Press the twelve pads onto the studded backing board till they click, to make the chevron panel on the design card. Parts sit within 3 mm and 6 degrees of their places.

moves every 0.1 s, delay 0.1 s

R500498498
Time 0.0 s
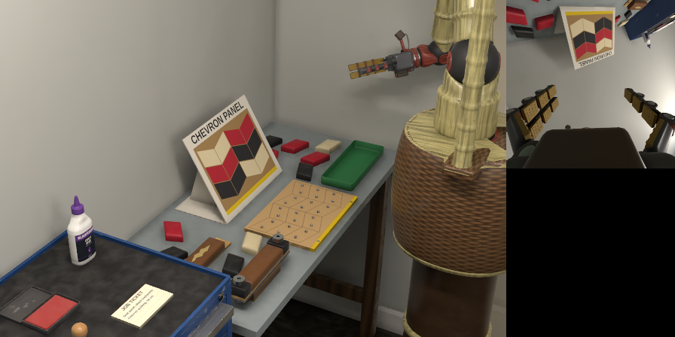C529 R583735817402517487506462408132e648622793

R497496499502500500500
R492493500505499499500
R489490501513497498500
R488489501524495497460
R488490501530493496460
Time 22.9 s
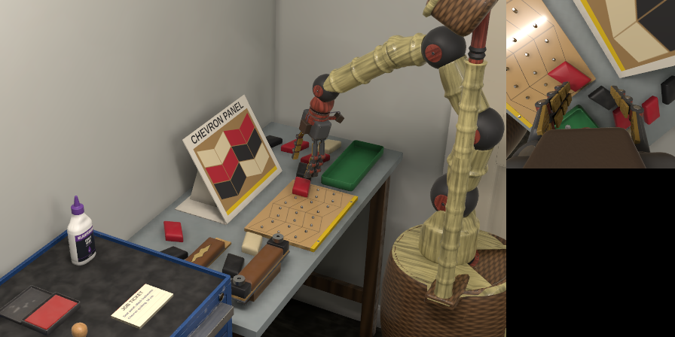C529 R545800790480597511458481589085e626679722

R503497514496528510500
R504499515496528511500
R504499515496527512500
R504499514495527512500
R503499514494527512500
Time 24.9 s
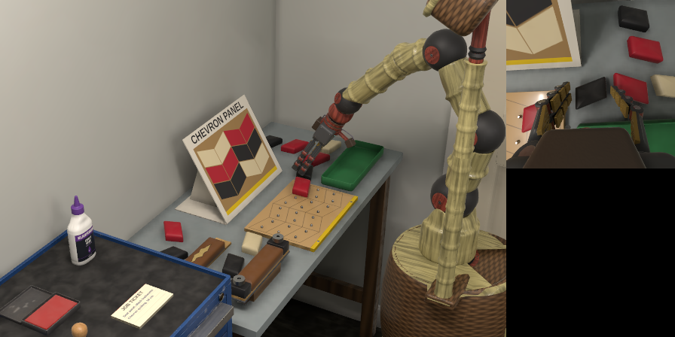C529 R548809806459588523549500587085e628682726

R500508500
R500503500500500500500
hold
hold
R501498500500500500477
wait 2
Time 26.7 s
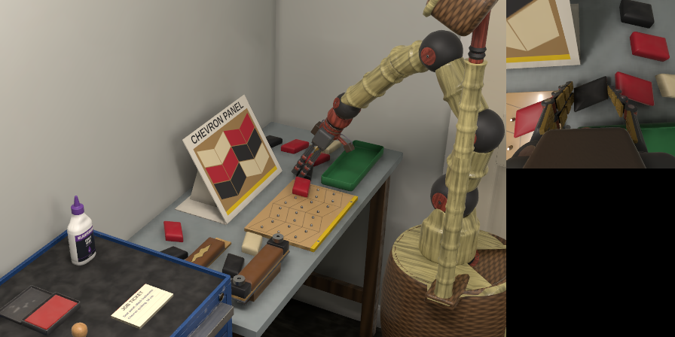C529 R547813806459589523549500587073e626683728

R506478489
R509469483
R512470477
R514477472
R516485468
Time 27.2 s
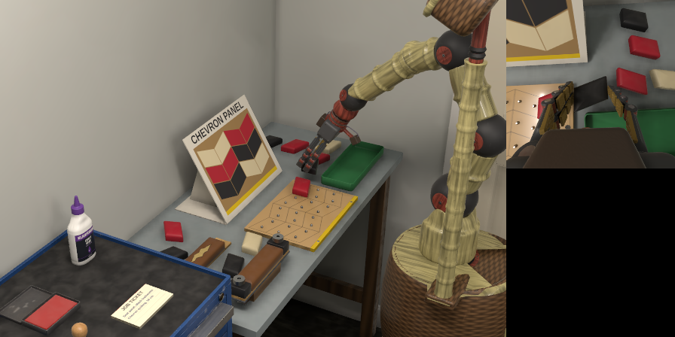C529 R552800797459588523549500587073e636678715

R515493465
R512497463500499500500
R506500461
R500501462
R497502470
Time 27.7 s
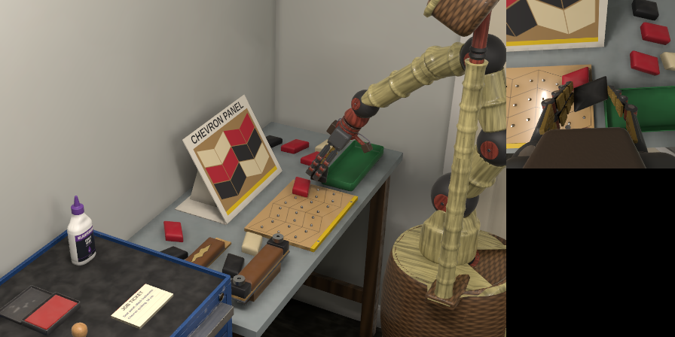C529 R556799777459588524549499587073e647677703

R497504479
R499504488
R500503493
R501502497
R501503499
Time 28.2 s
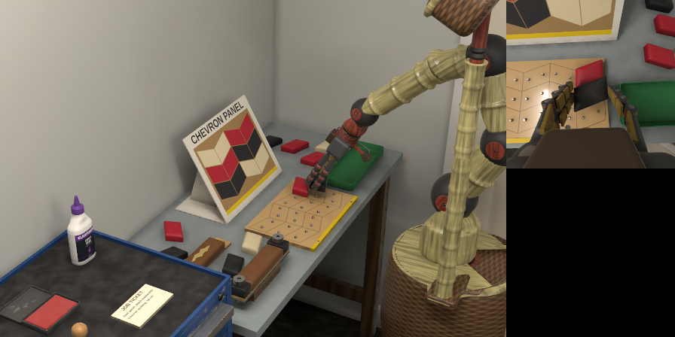C529 R555802771459588523548499587073e649677702

R501502500
R501501500
hold
R501499500
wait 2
R500500501499500500500
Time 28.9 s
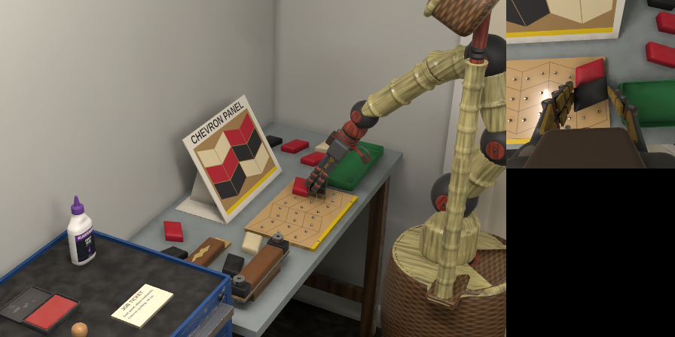C529 R555803771459588523548499587073e648677703

R499502501
R500507501
R501511500
R501512500
R501511500
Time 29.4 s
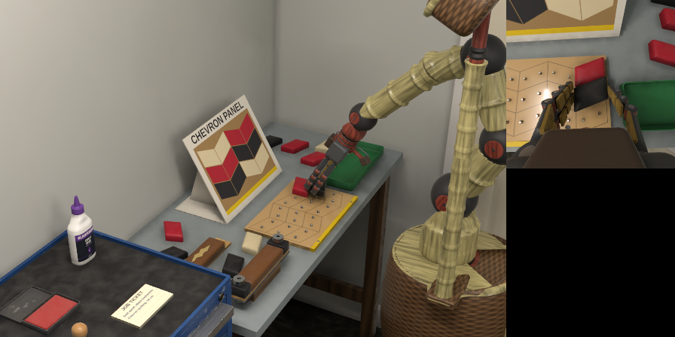C529 R554806771460589522549500587073e646678705

R501510500
R502511500
R502514500
R502516500
R501516500
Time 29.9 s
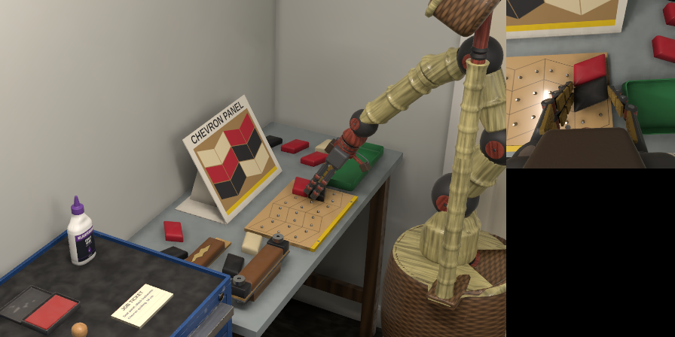C529 R554810771458588523549500587073e644679706

hold
hold
hold
R502507500
R502502500
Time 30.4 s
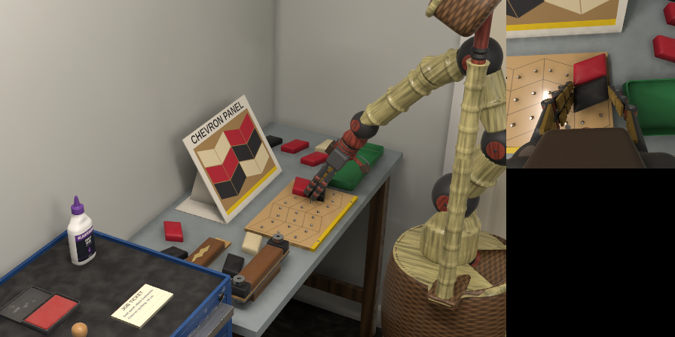C529 R554810771458588523548500588073e643679707

R502499500
R502497500
R502496500
hold
hold
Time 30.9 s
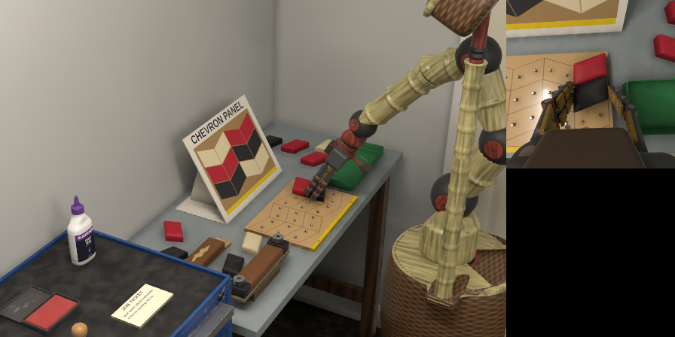C529 R554810771459588522548500588073e644679706

R502497500
R502498500499500500510
R502499500499500500508
hold
hold
hold
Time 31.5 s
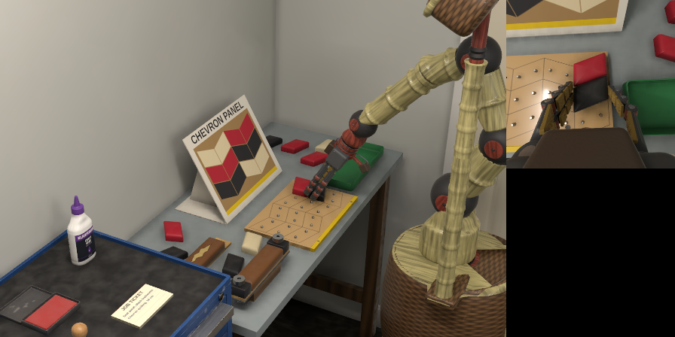C529 R555810771459589522548501588079e644679706

hold
hold
hold
R500487499
R498475496500500500504
R491469486
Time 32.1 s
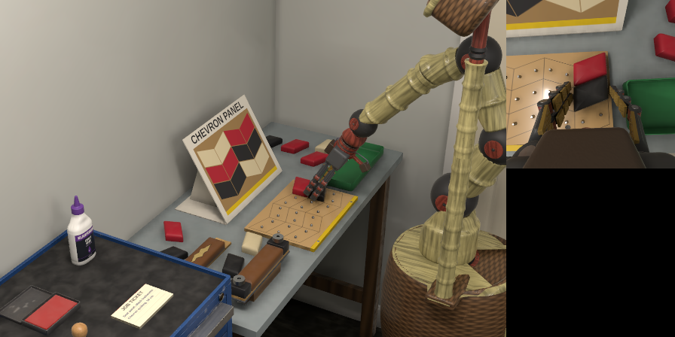C529 R554809770459589522548501588081e644678706

R483472474
R475481465
R471490460
R469496458
R469498457
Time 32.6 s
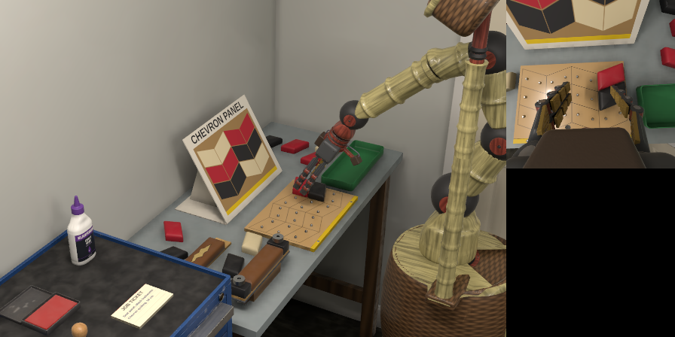C529 R544798757460589523549499587085e649675704

R470500456
R470500456
R470499456
R470499456
R470500456
